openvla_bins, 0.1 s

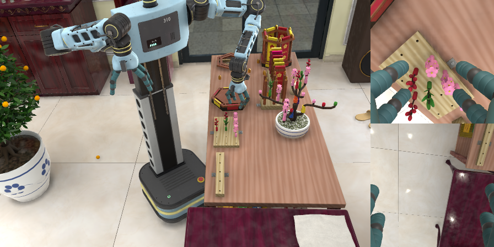R -188 -128 1159, 9 76 64, 99 -10 -3, 112, tips 19 -66 131, 19 66 131, -19 66 131, -19 -66 131. L 270 -109 1717, 10 76 64, 70 41 -59, 50, tips 18 33 131, 19 -33 131, -19 -33 131, -19 33 131. Base. Camera 1197, -9 -76 -64

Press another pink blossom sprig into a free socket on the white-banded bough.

128 128 128 128 128 128 255 128 128 128 128 128 128 128 128 128 128 128 128 129 133 132 128 128 128 114 128 128 128 128 128 128 128 128 128 128 128 128 128 128 128
